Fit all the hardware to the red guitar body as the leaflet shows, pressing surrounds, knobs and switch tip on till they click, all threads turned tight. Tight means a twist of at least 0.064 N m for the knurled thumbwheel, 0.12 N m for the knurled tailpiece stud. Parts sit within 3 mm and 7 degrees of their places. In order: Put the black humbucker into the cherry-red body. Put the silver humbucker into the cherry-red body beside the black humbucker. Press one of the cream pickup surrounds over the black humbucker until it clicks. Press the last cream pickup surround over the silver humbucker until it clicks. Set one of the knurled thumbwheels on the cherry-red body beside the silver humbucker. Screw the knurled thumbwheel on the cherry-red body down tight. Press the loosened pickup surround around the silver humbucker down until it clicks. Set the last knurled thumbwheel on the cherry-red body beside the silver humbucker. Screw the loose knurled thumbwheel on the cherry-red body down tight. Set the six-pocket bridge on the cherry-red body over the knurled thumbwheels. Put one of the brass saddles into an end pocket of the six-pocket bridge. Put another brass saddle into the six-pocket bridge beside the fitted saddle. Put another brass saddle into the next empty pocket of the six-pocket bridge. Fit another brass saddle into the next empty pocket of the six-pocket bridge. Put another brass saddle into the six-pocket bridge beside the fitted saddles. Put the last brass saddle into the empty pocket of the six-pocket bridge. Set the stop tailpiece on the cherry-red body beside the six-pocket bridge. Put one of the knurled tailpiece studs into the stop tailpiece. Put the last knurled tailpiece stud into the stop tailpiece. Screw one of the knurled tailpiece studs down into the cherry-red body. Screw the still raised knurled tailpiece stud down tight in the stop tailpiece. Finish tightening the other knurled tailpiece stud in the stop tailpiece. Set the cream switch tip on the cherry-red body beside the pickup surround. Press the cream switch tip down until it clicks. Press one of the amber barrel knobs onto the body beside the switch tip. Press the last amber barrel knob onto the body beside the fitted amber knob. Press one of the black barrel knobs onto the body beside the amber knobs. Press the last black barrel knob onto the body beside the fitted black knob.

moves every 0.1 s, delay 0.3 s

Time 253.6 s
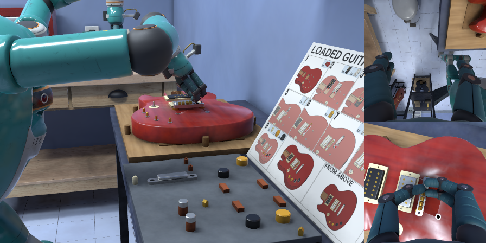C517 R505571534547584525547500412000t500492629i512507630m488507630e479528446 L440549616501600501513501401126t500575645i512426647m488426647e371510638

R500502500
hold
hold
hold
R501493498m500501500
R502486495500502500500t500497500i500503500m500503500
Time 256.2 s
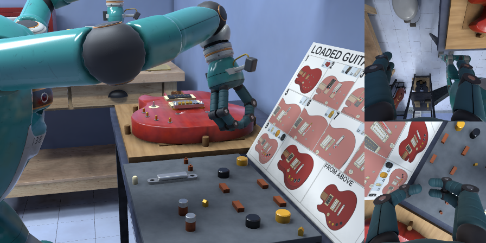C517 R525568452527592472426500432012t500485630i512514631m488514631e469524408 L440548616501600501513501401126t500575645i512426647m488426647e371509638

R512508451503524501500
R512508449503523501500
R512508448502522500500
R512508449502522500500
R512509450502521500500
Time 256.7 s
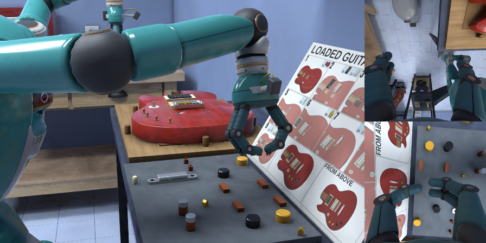C517 R532572425509595469404500471012t500485630i512514631m488514631e466526402 L440548616501600501513501401126t500575645i512426647m488426647e371509638

R512510452502518499500
R510512459501515499500
R507514467501511499500
R505515480501507499500
R503514490
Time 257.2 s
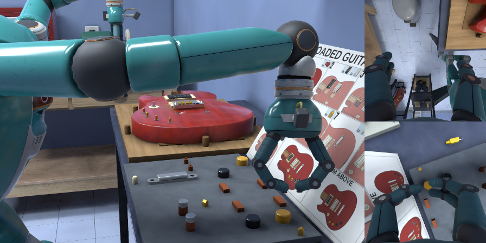C517 R538577398497596473400500509012t500485630i512514631m488514631e466529402 L440548616501600501513501401126t500575645i512426647m488426647e371509638

R501511497
R500507499499500500500
hold
hold
R500500500
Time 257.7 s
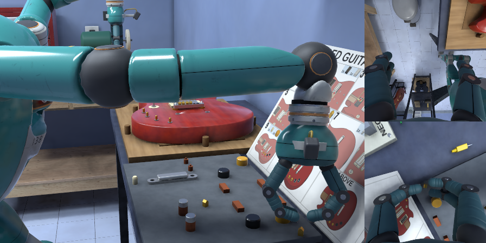C517 R540584391495596474402500518012t500485630i512514631m488514631e468532405 L440548616501600501513501401126t500575645i512426647m488426647e371509638

hold
R500501500
R500505500
R500508499
R500508499
R500506500
R500504501
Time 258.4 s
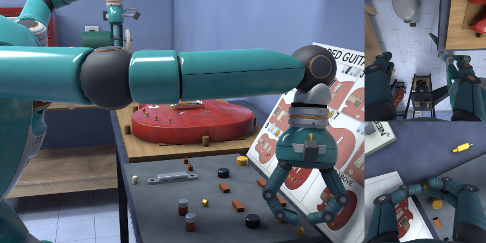C517 R540586391495596474402500518012t500485630i512514631m488514631e468533405 L440548616501600501513501401126t500575645i512426647m488426647e371509638

R500502500
hold
hold
R500500500
hold
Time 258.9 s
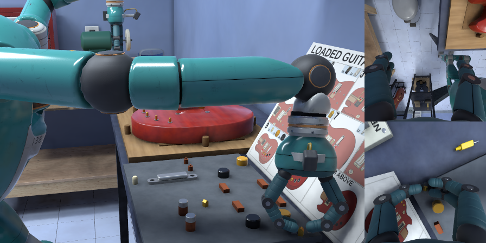C517 R540589390495596474402500518012t500485630i512514631m488514631e468534405 L440548616501600501513501401126t500575645i512426647m488426647e371509638

Rt500505500i500496500m500496500
Rt500506500i500495500m500495500
Ri500495500m500495500
Rt500504500i500495500m500495500
Rt500499500i500495500m500499500
Rt500500499i500500499m500499499
Rt500501498i500501499
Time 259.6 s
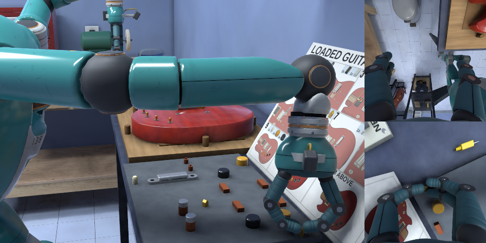C517 R540589390495596474402500518002t500490630i512509631m488510631e468534405 L440548616501600501513501401126t500575645i512426647m488426647e371509638

Rt500502499i500500499m500498499
hold
hold
R500494500
R500487500
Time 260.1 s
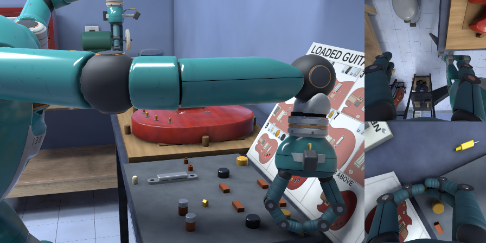C517 R540589390495596474402500518001t500490630i512507630m488509631e468534405 L440548616501600501513501401126t500575645i512426647m488426647e371509638

R500481502m500497499
R498478506500499500500
R497478514500495500500
R495481523501492500500
R492486534501488500500
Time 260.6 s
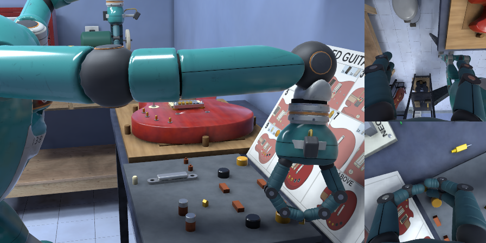C517 R540583391495596474402500518001t500490630i512507630m488509631e468532405 L440548616501600501513501401126t500575645i512426647m488426647e371509638

R490489542500485501500
R489491547500482501500e495493495
R488491551501480500500
R487492551501479500500
R488491551501478501500
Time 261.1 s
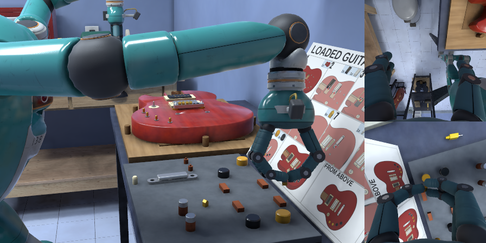C517 R536574408501596473400500497001t500490630i512506630m488509631e465528401 L440548616501600501513501401126t500575645i512426647m488426647e371509638

R488492551501477501500
R488493550501477501500
R488493549501477501500
R489493548501477501500
R489494547501477501500
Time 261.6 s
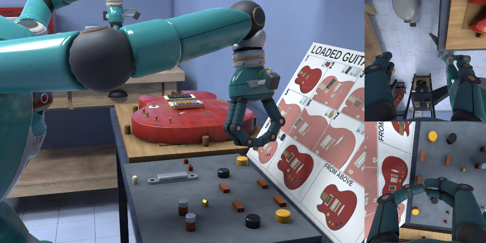C517 R529569436512596476410500456001t500490630i512506630m488509631e466525402 L440548616501600501513501401126t500575645i512426647m488426647e371510638

R489494547501477501500
R489494547501477501500
R489495546501477501500
R489496546501477501500e508495521
R489496547501477501500
